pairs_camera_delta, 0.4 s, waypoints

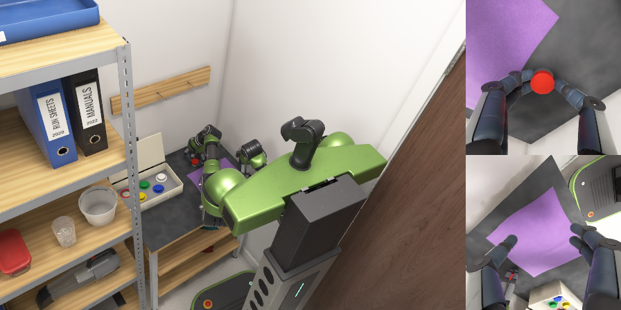R 45 75 1929, -14 68 72, 13 73 -67, 84, tips 0 -51 146, 12 50 147, -12 50 147. L -199 31 2048, -14 68 72, -95 -29 9, 29, tips 0 24 145, 12 -23 147, -12 -23 146. Camera 2295, 14 -68 -72

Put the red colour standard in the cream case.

R: position x=+0 y=+0 z=+0 grip=+1 thumb thumb_x=+0 thumb_y=+0 thumb_z=+0 index index_x=+0 index_y=+0 index_z=+0 middle middle_x=+0 middle_y=+0 middle_z=+0 | L: position x=-28 y=-17 z=-63 rotation rx=+0.1 ry=-0.8 rz=-1.1 grip=-15 thumb thumb_x=+0 thumb_y=-12 thumb_z=-4 index index_x=+0 index_y=+11 index_z=-3 middle middle_x=+0 middle_y=+10 middle_z=-3
